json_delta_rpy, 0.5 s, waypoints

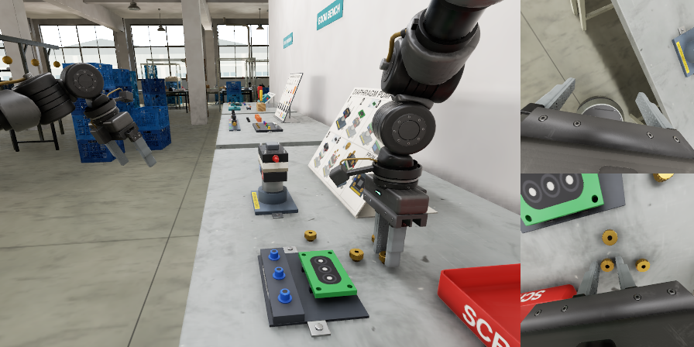R 477 -429 20, 0 0 -100, 77 64 0, 30. L 427 157 111, 40 -11 -91, -3 -99 11, 110. Base. Camera -7 -512 298, 79 54 -29, 56 -83 -2

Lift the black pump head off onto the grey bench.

{"right": {"position": {"x": 42.0, "y": 98.5, "z": 77.5}, "rotation": {"roll": 0.1, "pitch": -0.4, "yaw": -29.7}, "grip": 0.40}, "left": {"position": {"x": -0.2, "y": 0.1, "z": 0.2}}, "base": {"forward": -0.2, "left": 0.0, "turn_left": 0.0}}
